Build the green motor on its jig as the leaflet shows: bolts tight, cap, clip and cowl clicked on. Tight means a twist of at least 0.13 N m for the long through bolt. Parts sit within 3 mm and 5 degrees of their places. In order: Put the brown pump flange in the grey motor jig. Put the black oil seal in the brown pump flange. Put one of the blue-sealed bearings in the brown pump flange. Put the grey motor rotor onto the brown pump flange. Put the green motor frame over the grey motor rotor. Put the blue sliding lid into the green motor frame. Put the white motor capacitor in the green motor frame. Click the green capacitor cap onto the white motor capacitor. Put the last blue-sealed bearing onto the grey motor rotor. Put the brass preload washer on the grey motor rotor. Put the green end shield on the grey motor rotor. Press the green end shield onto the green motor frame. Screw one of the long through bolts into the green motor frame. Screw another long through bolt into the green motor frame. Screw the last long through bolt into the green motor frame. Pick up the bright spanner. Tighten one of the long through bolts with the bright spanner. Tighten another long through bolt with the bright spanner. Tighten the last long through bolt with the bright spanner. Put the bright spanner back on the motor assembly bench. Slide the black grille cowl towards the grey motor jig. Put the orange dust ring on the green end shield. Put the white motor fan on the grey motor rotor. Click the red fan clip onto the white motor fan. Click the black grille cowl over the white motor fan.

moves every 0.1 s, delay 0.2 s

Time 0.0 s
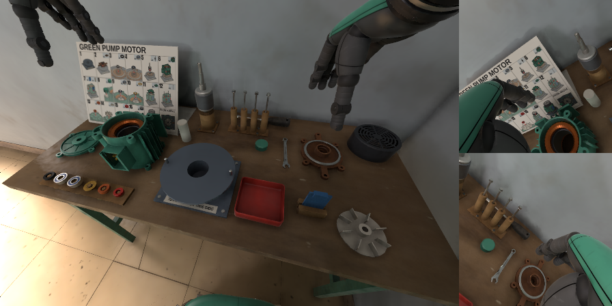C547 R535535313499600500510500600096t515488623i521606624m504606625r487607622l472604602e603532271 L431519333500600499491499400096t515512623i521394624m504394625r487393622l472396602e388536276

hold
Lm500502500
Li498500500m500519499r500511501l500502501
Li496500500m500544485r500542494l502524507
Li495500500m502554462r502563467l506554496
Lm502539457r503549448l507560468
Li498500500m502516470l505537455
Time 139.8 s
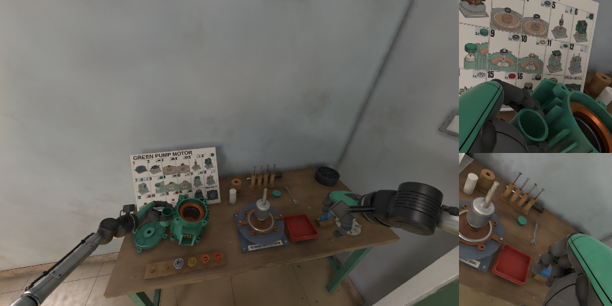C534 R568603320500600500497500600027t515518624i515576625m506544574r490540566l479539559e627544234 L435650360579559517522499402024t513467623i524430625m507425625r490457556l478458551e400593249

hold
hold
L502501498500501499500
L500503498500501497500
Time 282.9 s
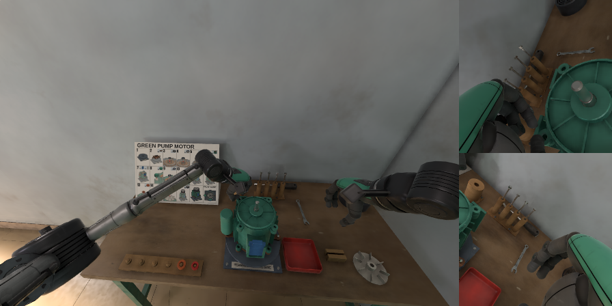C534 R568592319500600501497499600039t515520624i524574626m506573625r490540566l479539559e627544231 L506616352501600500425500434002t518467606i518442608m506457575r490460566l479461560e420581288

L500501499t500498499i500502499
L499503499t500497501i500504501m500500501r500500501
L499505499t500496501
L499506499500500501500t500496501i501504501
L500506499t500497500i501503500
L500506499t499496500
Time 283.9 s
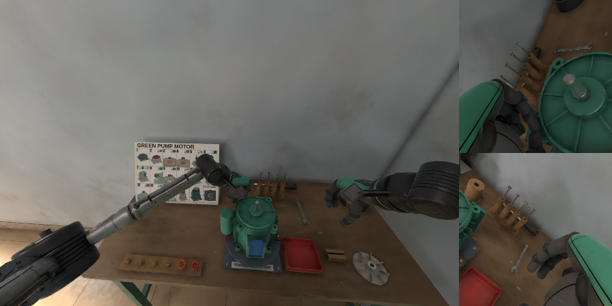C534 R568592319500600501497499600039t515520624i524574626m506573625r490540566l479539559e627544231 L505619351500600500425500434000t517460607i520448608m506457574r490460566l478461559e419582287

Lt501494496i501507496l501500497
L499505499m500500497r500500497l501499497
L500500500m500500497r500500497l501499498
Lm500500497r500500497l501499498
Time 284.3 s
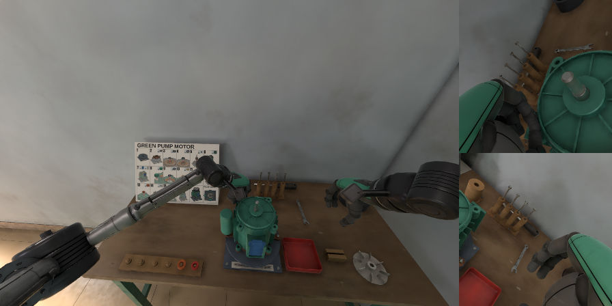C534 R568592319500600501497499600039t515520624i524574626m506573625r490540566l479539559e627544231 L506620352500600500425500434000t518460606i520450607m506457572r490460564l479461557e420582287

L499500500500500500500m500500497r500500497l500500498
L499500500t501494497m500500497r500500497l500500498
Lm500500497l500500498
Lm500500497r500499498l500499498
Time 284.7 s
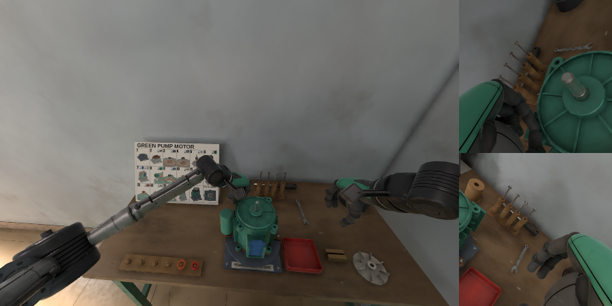C534 R568592319500600500497500600039t515520624i524574626m506573625r490540566l479539559e627544231 L506620351500600500425500434000t517460606i520450607m506457568r490460561l479460554e420582287

Lt501495498i501504498l500500499
L499498500t500502500i499496500m500500502r500500502l501500502
L500497500t500511501i498486501m500500506r500500506l500501504
L501497502500501500500t500515501i498482500m500499508r500500505l500501506
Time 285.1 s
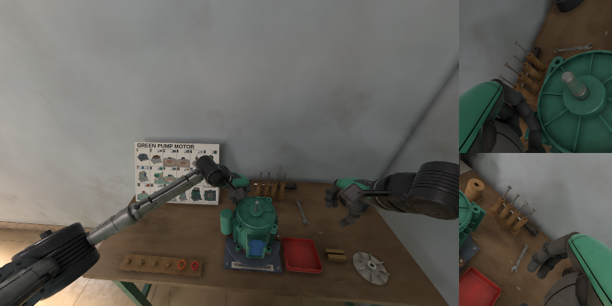C534 R568592319500600501497499600039t515520624i524574626m506573625r490540566l479539559e627544231 L505620351500600500425500434000t517460606i520449607m507457565r490460558l479459553e419582287

L501499503t500513502i498486501m500500506r500500503l500501505
Li499493500m500500504r500500502l501501503
L500499501t499503499r500500502l500500501
Lr500500502l500500501
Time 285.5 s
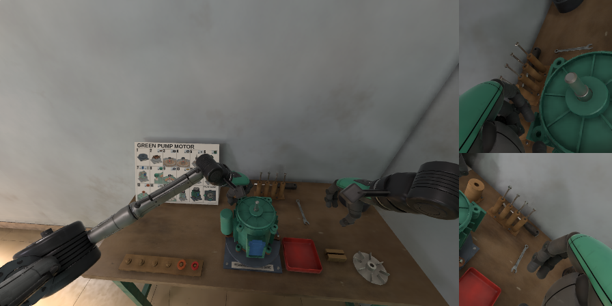C534 R568592319500600501497499600039t515520624i524574626m506573625r490540566l479539559e627544231 L506620352500600500425500434016t517475607i517431608m507457573r490460564l479461559e420582288

hold
L500501500
L500502500
L500505500
L500507500
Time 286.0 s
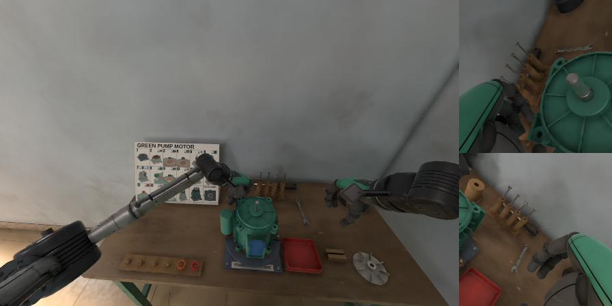C534 R568592319500600501497499600039t515520624i524574626m506573625r490540566l479539559e627544231 L506620352500600500425500434018t517476606i517430608m507457574r490460566l479461560e420582288

L500508500
L500507500
L500505500
L500503500
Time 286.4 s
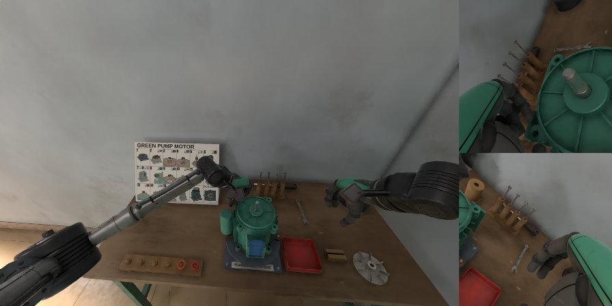C534 R568592319500600501497499600039t515520624i524574626m506573625r490540566l479539559e627544231 L506622352500600500425500434018t517476606i517430608m507457574r490460566l479461560e420583287

hold
hold
hold
Lt501496500i501504500
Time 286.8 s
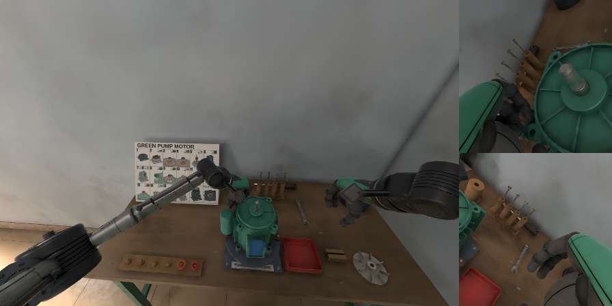C534 R568592319500600501497499600039t515520624i524574626m506573625r490540566l479539559e627544231 L506624352500600500425500434018t517476606i517430608m507457574r490460566l479461560e420583287

Lt501495500i501505500
hold
Li500505500
Lt500503500i500505500
Li500505500
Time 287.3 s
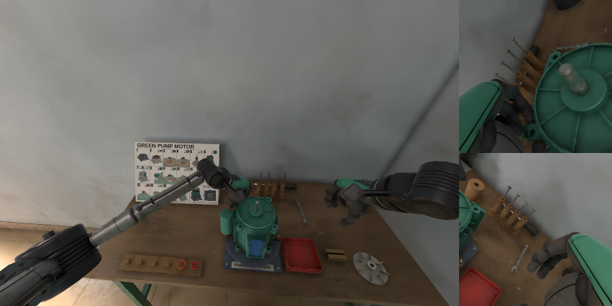C534 R568592319500600501497499600039t515520624i524574626m506573625r490540566l479539559e627544231 L506624352500600500425500434011t517472606i518435608m507457574r490460566l479461560e420583287

Lt500500499i500501499
Lt500496499i500502498m500500498r500500498l500500498
L499500499t500494499i501504498m500500497r500500497l501500497
Li501504498m500500497r500500497
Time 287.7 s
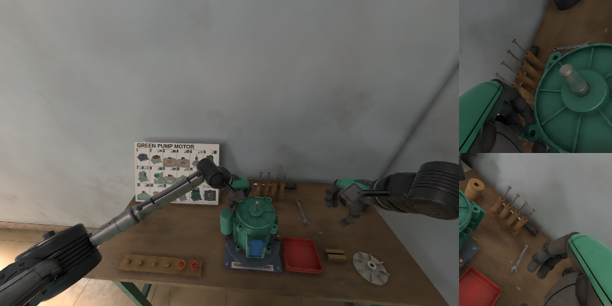C534 R568592319500600501497500600039t515520624i524574626m506573625r490540566l479539559e626544231 L506624352500600500425500434011t517473606i518438607m507457574r490460565l479461559e420583287

Lt500496499i501506498m500500497r500500497l501499497
Lm500500497r500500497
Lt501497499i501507498m500500497r500500497l500500498
Lm500500497r500500497l500500498
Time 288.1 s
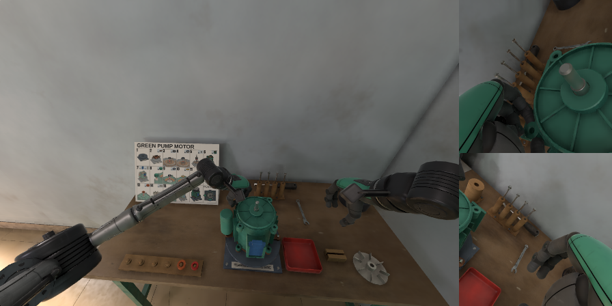C534 R568592319500600500497500600039t515520624i524574626m506573625r490540566l479539559e626544231 L506624352500600500425500434007t517469605i518438607m507456569r490460561l479460556e420583287

Li501506498m500500497l500500498
Lm500500497r500499498l500499498
Li501506497m500500497l500499498
Lt500497498i501507496m500499498r499499499
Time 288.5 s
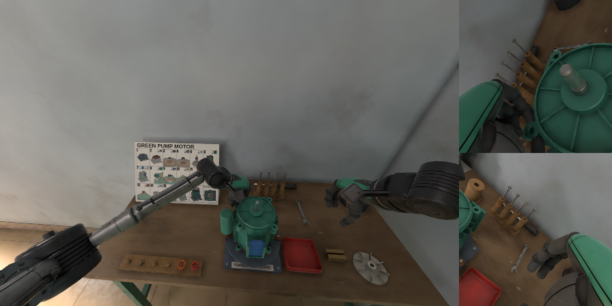C534 R568592319500600501497499600039t515520624i524574626m506573625r490540566l479539559e627544231 L506623352500600500425500434006t518468606i518438608m507456565r491460558l479460553e420583287

Lt501494497i502510495r499499499l500499499
Lt500493497i502511495m500499499l500499499
L500500500t501493497i502511494r500499499
Lr500499499
Lr500498499
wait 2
Ri500501500
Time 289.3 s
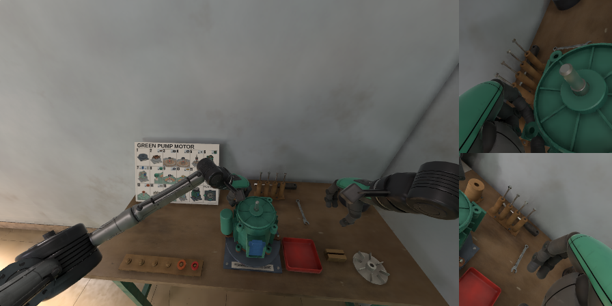C534 R568592319500600501497499600039t515520624i524574626m506573625r490540566l479539559e627544231 L506623352500600500425500434006t518468606i518438608m507455563r490457556l478458551e421583287

Rt499495501i499507501m499493497
Rt499484501i496519501m499479483
Rt500474500i494526499m500471462
Rt500475498i494523497m500481462
Rt500484497i495512497m501494471
hold
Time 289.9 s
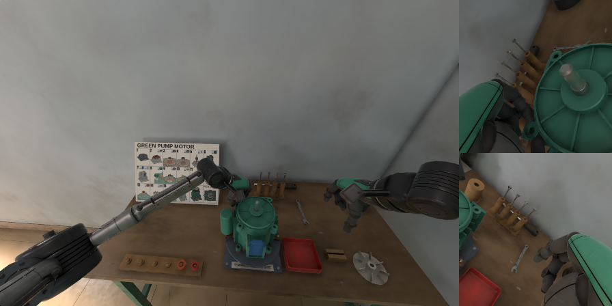C534 R568592319500600501497499600063t515494625i518601625m505544589r490540566l479539559e627544231 L506623352500600500425500434006t518468606i518438608m507455563r490457556l478458551e421583287

Rm501499494
hold
R497501500500502501500t500509501i500496501 Lt500496498i501507497
R491503502501506502500t500515502i500491502m500500499 Lt500499500i500501500
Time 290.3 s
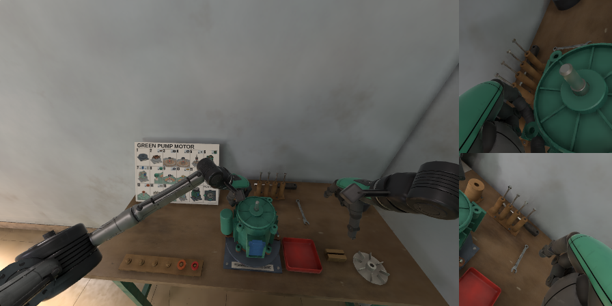C534 R568592319500600501497499600072t515488623i515605624m506544575r490540566l479539559e627544231 L506623352500600500425500434006t518468606i518438608m507455563r490457556l478458551e421583287

R485506503502511504500t500515499i500488501 Lt500501500i500499500
R479509504503514506500t500512492i500487495 Lt500502500i500498500
R477511504503516506500t501512485i500489492 Lt500503500i500498500
R476511504503517506500t501510485i500489485 Lt500503500i500497500
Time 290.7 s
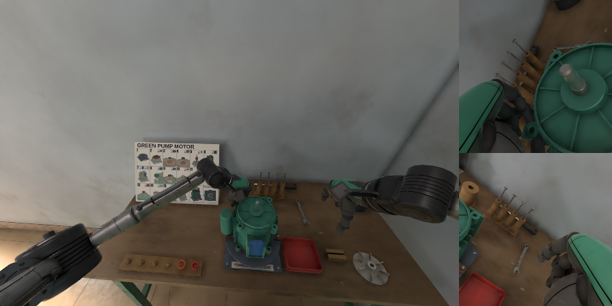C534 R562594320495600503510498599046t515506622i515590624m506543574r490540566l479539559e625549236 L506623352500600500425500434008t517469606i518437608m507455563r490457556l478458551e421583287

R475510504503517507500t501509490i501489487 L500495500t499507502i499493500m500501503r500502502l500501502
R475510504503517507500t501510495i502490491 L500485500t499507500i499493499m500501506r500503504l501502503
R475510505503517507500t500504499i500500499 L496474498500498500500m500500506r500502507l501502505
R475511504503517506500t500509498i501492497m500500498r500500498l500500499 L485467494500495500500m500500506l500501504
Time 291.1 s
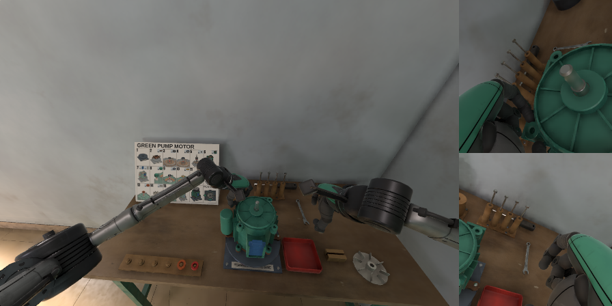C534 R553598322488599508530496595027t516518607i516577609m506543574r490540566l479539559e622557243 L506622352500600500425500434016t517475607i517432608m507456565r490458557l478459552e420583287

R475511504503517506500t500501500i500496500m499500500r499500500l500500501 L473466490500492500500m500500505r500501503
R475511503503517506500t501500500m500500501l500500501 L461473486500488500500m500501504r500500502l500500502
R475510504503517506500i500499500m500500501r500500501 L453479483499486500500r500500502
R475510503503516506500t501507498i502490496m500500498r500500498l500500498 L449483481499485500500r500500502l501500502
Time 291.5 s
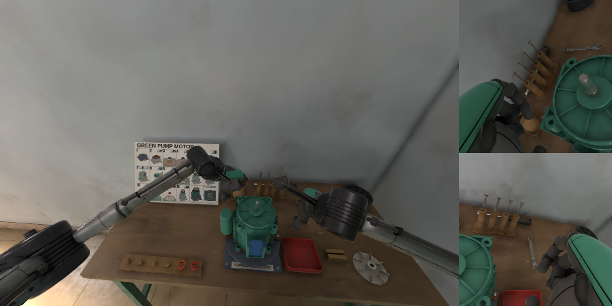C534 R542603324481597516555497583019t517524606i517571608m506543574r490540566l479539560e611571254 L496609349500600501432501427021t517478606i517428607m507456573r490460563l478460557e412580285

R478512503503514506500t499500500i500499500m500501500r501500500l500500499e475518515 L449483481499484500500r500500502
R484519502502511504500t500499500i500503501m500500501 L450483481499484501500
R491523502501507503500t500497501i499505502r500500501l500500501 L451483482499485501500l500500501
R496524501 L452483482499485501500e462472472
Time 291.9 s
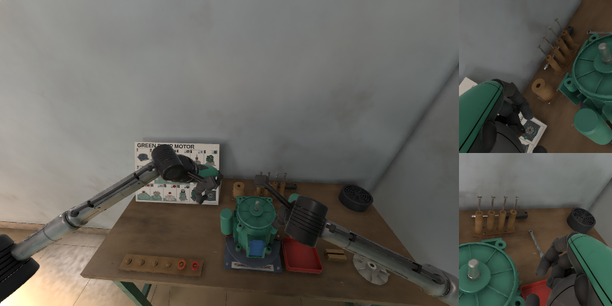C534 R534607325478595523570499572015t517526606i518567607m506544573r490540565l479539559e603578259 L479603342501600500447501415021t517478606i517428607m507457574r490460566l479461559e400577277

R499518500500501500500 L455484483499486500500
R500509500 L460486485499488500500
L467489487499490500500
L474491490499492500500
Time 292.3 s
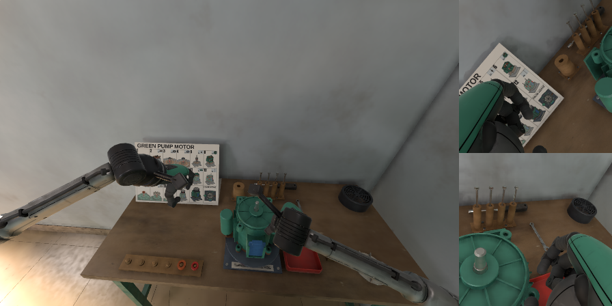C534 R532616326477594525573500569018t517524606i517570608m506544575r490540566l478539559e600582258 L461596335500600500465500406021t517478606i517428607m507457574r490460566l479461560e385567266

L481494493499494501500
L490497497
L497499499500499500500
L500500500
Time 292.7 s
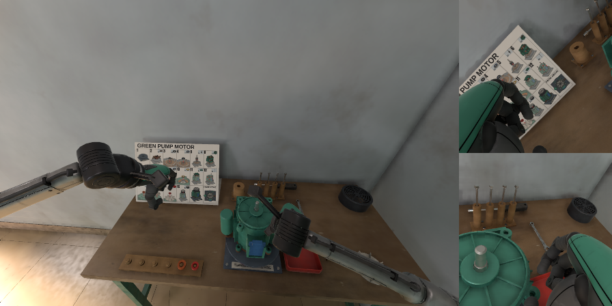C534 R532616326477594525573500569018t517524606i517570608m506544575r490540566l478539559e600582258 L451593331500600500475500403021t517478606i517428607m507457574r490460566l479461560e376554257

hold
R500500500
R499507499
R499515498
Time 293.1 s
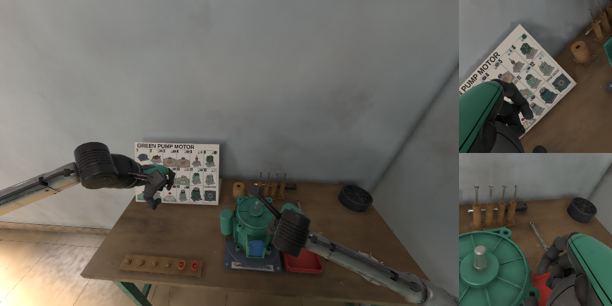C534 R532616326477594525573500569018t517524606i517570608m506543575r490540566l478539559e600582258 L451593331500600500475500403021t517478606i517428607m507457574r490460566l479461560e376554257

R499518497
R499516499
R500510499
R500504500
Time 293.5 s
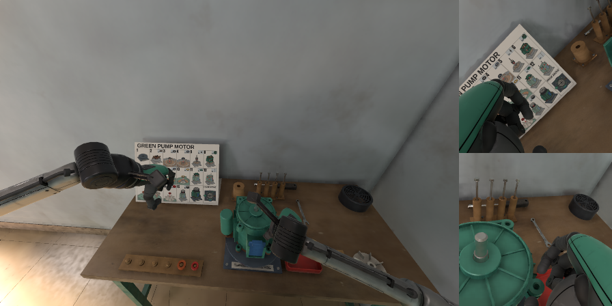C534 R531622325477594524573500569018t517524606i517570608m506543575r490540566l478539559e599584257 L451593331500600500475500403021t517478606i517428607m507457574r490460566l479461560e376554257

R500500500
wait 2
Rt500504500i500495500
Rt500505500
Ri501495500
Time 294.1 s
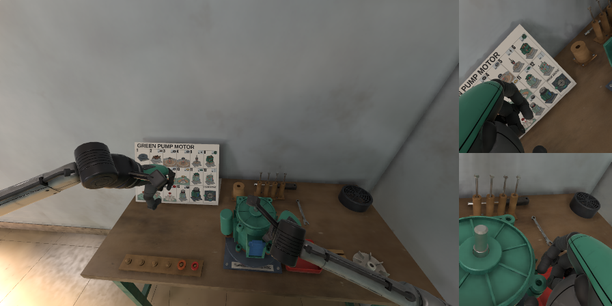C534 R531624325477594525573500569017t517525606i517569608m506543575r490540566l478539559e599584256 L451593331500600500475500403021t517478606i517428607m507457574r490460566l479461560e376554257

Ri501495500
Rt501502500i501495500
Ri500495500
Rt500499499i500499499
